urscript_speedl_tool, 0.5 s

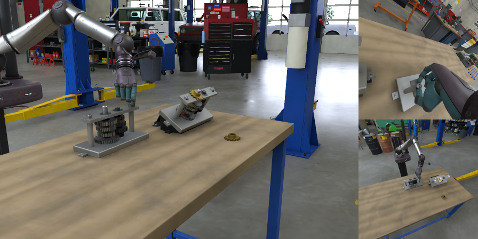R -167 283 1195, 0 100 0, 19 0 -98, 6, tips 11 32 107, 19 61 109, 7 45 63, -10 42 56, -22 42 51. Base. Camera 1256, 0 27 96, 100 0 0

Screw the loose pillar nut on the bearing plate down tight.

speedl(in_tool([-0.001, 0.001, -0.001, 0.00, 0.00, 0.08]), a=5)
rq_move(255)
set_thumb([0.000, -0.019, 0.012])
set_index([-0.005, 0.020, 0.016])
set_middle([0.000, 0.000, 0.000])
set_ring([0.000, 0.000, 0.000])
set_little([0.000, 0.000, 0.000])
set_base([0.000, 0.000, 0.000])
